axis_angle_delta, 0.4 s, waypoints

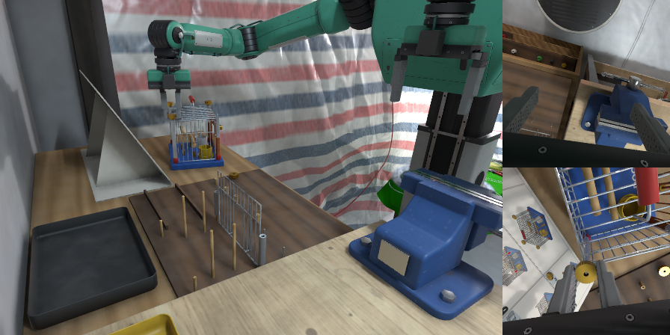R 556 -484 168, 0 0 -100, -90 44 0, 24. L 323 100 283, 0 0 -100, 0 100 0, 110. Base. Camera 911 373 387, -55 -74 -39, -81 59 2

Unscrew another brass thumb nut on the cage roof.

right position: 0.0 0.0 0.1; rotation: 0.00 0.00 1.00 55.3; gripper: 1.4
left position: 0.0 0.0 0.0; rotation: -0.72 0.69 0.00 0.1
base: 0.0 0.0 0.0
